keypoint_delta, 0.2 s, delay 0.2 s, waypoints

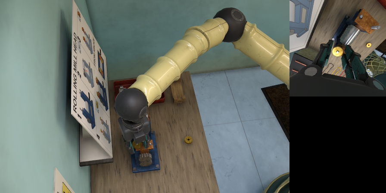R -61 939 441, 1 100 0, 92 0 39, 37. Camera 1143, -3 84 55, 100 4 0

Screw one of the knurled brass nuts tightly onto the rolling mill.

R500500499533499469466500532
